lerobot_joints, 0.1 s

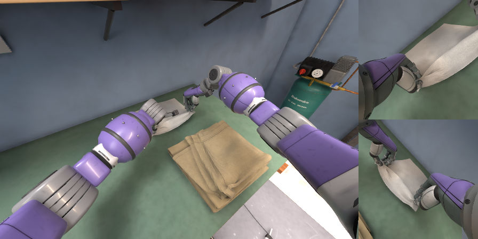R joints 86 31 -39 54 69 -65 -34, 679 -249 68, 1 0 -100, 79 62 1, 0, tips 16 43 123, 21 58 126, 3 54 125, -13 49 122. L joints 84 -3 -61 58 12 -76 65, 643 -50 13, 1 0 -100, -98 -19 -1, 7, tips 16 -41 121, 21 -61 124, 4 -66 124, -12 -62 122. Torso joints 409. Base. Head -18 42. Camera 173 -26 496, 71 -23 -67, -31 -95 0
{"right_j1.pos": 86.0, "right_j2.pos": 31.5, "right_j3.pos": -39.1, "right_j4.pos": 53.6, "right_j5.pos": 69.1, "right_j6.pos": -64.9, "right_j7.pos": -34.3, "right_grip.pos": 0, "right_thumb_x.pos": 16.2, "right_thumb_y.pos": 43.1, "right_thumb_z.pos": 122.6, "right_index_x.pos": 21.4, "right_index_y.pos": 57.9, "right_index_z.pos": 126.4, "right_middle_x.pos": 3.3, "right_middle_y.pos": 54.1, "right_middle_z.pos": 124.6, "right_ring_x.pos": -12.8, "right_ring_y.pos": 48.9, "right_ring_z.pos": 122.0, "left_j1.pos": 83.6, "left_j2.pos": -2.7, "left_j3.pos": -60.9, "left_j4.pos": 58.2, "left_j5.pos": 11.8, "left_j6.pos": -75.8, "left_j7.pos": 64.5, "left_grip.pos": 8, "left_thumb_x.pos": 16.4, "left_thumb_y.pos": -41.0, "left_thumb_z.pos": 120.8, "left_index_x.pos": 20.8, "left_index_y.pos": -60.7, "left_index_z.pos": 123.6, "left_middle_x.pos": 4.2, "left_middle_y.pos": -66.1, "left_middle_z.pos": 123.6, "left_ring_x.pos": -12.5, "left_ring_y.pos": -61.8, "left_ring_z.pos": 121.6, "t1.pos": 409.4, "forward.pos": 0.0, "left.pos": 0.0, "turn_left.pos": 0.0, "pan.pos": -18.1, "tilt.pos": 42.1}

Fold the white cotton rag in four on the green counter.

{"right_j1.pos": 86.1, "right_j2.pos": 31.4, "right_j3.pos": -39.1, "right_j4.pos": 53.4, "right_j5.pos": 69.2, "right_j6.pos": -64.9, "right_j7.pos": -34.4, "right_grip.pos": 0, "right_thumb_x.pos": 19.7, "right_thumb_y.pos": 70.9, "right_thumb_z.pos": 108.1, "right_index_x.pos": 19.4, "right_index_y.pos": 34.1, "right_index_z.pos": 115.3, "right_middle_x.pos": 4.4, "right_middle_y.pos": 44.6, "right_middle_z.pos": 119.7, "right_ring_x.pos": -12.8, "right_ring_y.pos": 48.8, "right_ring_z.pos": 122.0, "left_j1.pos": 83.5, "left_j2.pos": -2.9, "left_j3.pos": -60.8, "left_j4.pos": 57.2, "left_j5.pos": 12.1, "left_j6.pos": -75.4, "left_j7.pos": 64.3, "left_grip.pos": 0, "left_thumb_x.pos": 16.4, "left_thumb_y.pos": -43.8, "left_thumb_z.pos": 119.9, "left_index_x.pos": 20.8, "left_index_y.pos": -57.9, "left_index_z.pos": 123.5, "left_middle_x.pos": 4.2, "left_middle_y.pos": -63.4, "left_middle_z.pos": 123.7, "left_ring_x.pos": -12.5, "left_ring_y.pos": -60.8, "left_ring_z.pos": 121.6, "t1.pos": 409.2, "forward.pos": 0.0, "left.pos": 0.2, "turn_left.pos": 0.0, "pan.pos": -18.0, "tilt.pos": 41.9}
